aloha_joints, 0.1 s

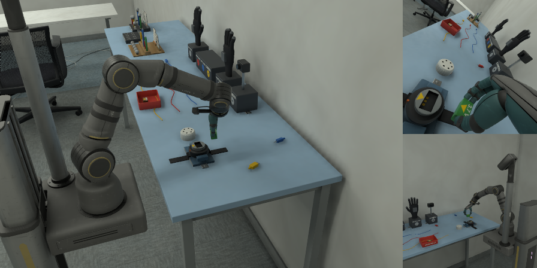R joints -16 20 -13 100 48 59 -90, 473 139 102, -9 2 -100, 34 94 -1, 31, tips 12 16 104, 18 60 105, 4 60 105. Torso joints 513. Base. Camera 96 -962 795, 25 82 -52, 95 -31 -4
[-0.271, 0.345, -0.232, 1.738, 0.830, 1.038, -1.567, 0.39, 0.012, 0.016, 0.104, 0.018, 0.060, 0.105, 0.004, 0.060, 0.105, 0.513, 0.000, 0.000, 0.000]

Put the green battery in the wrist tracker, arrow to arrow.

[-0.267, 0.402, -0.201, 1.693, 0.780, 1.285, -1.675, 0.21, 0.014, 0.031, 0.101, 0.018, 0.050, 0.103, 0.004, 0.056, 0.104, 0.513, 0.000, 0.000, 0.000]
